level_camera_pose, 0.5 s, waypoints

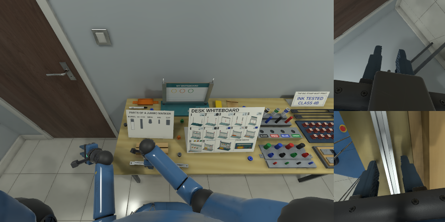R -90 840 276, 0 100 -1, 5 1 100, 40. L -454 738 314, -78 48 40, 2 66 -75, 28. Base. Head 0 52. Camera 868, 0 78 62, 100 0 0
R478710319500600499505501600040 L386684328422548540502566425028 B500500500 E500500

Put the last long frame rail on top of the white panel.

R477713319500600499505501600010 L387684328
